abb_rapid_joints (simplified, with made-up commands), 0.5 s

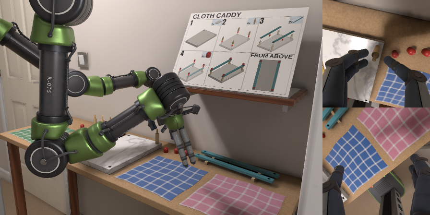R joints 50 -15 138 55 -106 98, 359 -372 172, 34 -6 -94, -61 -77 -17, 126, tips 0 -75 146, 12 74 147, -12 74 147. L joints -24 42 54 30 -81 118, 649 -76 99, -4 12 -99, 8 -99 -12, 30, tips 0 24 145, 12 -23 146, -12 -23 147. Torso joints 665. Base. Camera -332 -792 501, 79 56 -24, 58 -81 1
T_ROB_R: MoveAbsJ [50.3,-14.7,138.0,55.2,-106.1,97.8], v10, fine, tool0;
T_ROB_R: g_MoveTo 126.1;
T_ROB_R: Set_thumb [0.0,-74.8,145.6];
T_ROB_R: Set_index [11.5,73.7,146.7];
T_ROB_R: Set_middle [-11.5,73.6,146.7];
T_ROB_L: MoveAbsJ [-23.8,41.7,54.3,29.8,-80.9,118.5], v10, fine, tool0;
T_ROB_L: g_MoveTo 29.7;
T_ROB_L: Set_thumb [0.0,23.6,145.1];
T_ROB_L: Set_index [11.5,-23.1,146.2];
T_ROB_L: Set_middle [-11.5,-23.4,146.9];
Set_torso [664.6];
Set_base [0.0,0.0,0.0];

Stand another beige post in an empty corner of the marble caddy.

T_ROB_R: Set_index [11.5,73.6,146.8];
T_ROB_L: MoveAbsJ [-15.5,35.8,69.8,32.7,-91.6,117.3], v200, fine, tool0;
T_ROB_L: g_MoveTo 30.1;
T_ROB_L: Set_thumb [0.0,23.5,145.3];
T_ROB_L: Set_index [11.5,-23.1,146.0];
T_ROB_L: Set_middle [-11.5,-23.4,146.1];
